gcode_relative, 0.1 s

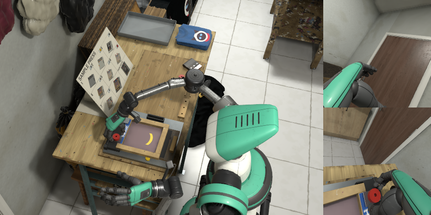R 606 -91 88, -6 0 -100, 71 71 -4, 43, tips 15 18 124, 24 76 126, 6 76 125, -10 40 65, -22 39 59. L 450 326 457, 99 -12 -9, -15 -89 -44, 96, tips 15 12 123, 21 -106 124, 4 -106 125, -13 -107 122, -28 -104 102. Base. Camera 166 878 1640, 14 -61 -78, -96 -26 4

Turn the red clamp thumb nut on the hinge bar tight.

T1 G91 G1 X-0.4 Y-0.3 Z-0.5 A0.8 B-0.2 C11.0 S41.4
T1 M100 (index) -0.2 -2.4 0.0
T1 M100 (middle) 0.0 -0.9 0.0
